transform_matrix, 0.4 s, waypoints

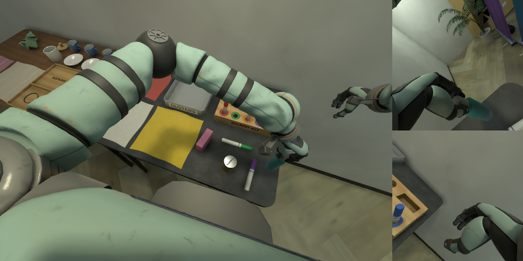R 504 -308 227, 0 5 -100, 100 -7 0, 30, tips 12 18 105, 17 61 105, 3 61 105. L 325 -182 169, 0 0 -100, 1 100 0, 13, tips 12 -25 105, 19 -50 106, 3 -52 105. Base. Head 17 57. Camera 86 18 636, 47 16 -87, 29 -96 -2
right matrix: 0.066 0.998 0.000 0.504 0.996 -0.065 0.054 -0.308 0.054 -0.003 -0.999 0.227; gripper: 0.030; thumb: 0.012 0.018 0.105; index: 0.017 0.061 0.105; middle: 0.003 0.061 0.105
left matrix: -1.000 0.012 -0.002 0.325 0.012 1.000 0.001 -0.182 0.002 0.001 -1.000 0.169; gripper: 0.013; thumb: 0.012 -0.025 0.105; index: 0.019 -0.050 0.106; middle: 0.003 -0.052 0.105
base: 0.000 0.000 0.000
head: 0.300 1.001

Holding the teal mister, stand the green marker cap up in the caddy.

right matrix: 0.065 0.998 0.004 0.505 0.996 -0.066 0.053 -0.308 0.053 0.001 -0.999 0.228; index: 0.018 0.061 0.105
left matrix: -1.000 0.016 0.006 0.332 0.016 1.000 -0.002 -0.170 -0.007 -0.002 -1.000 0.239; gripper: 0.000; thumb: 0.015 -0.043 0.099; index: 0.017 -0.037 0.101; middle: 0.003 -0.046 0.103
base: 0.000 0.001 0.000
